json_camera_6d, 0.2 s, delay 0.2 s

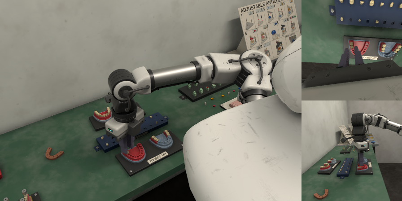R -71 139 874, 1 80 59, 64 -46 62, 16. Base. Camera 689, -1 -80 -60
{"arm": {"position": [-0.071, 0.139, 0.874], "rotation": [-0.769, -0.376, 0.518, 0.640, -0.461, 0.615], "gripper": 0.016}, "base": [0.000, 0.000, 0.000]}

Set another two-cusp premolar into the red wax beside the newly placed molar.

{"arm": {"position": [-0.085, 0.130, 0.881], "rotation": [-0.926, -0.218, 0.308, 0.378, -0.552, 0.743], "gripper": 0.016}, "base": [0.000, 0.000, 0.000]}
